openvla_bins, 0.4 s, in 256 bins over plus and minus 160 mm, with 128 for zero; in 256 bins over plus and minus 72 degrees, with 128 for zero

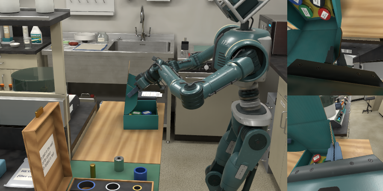R -33 -70 1982, -92 39 -8, -23 -35 91, 2. L -61 -6 1773, -67 58 46, -37 28 -89, 11. Base. Camera 760, 1 -94 -33

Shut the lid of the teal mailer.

137 138 118 123 154 148 0 138 129 139 135 94 127 25 128 128 128
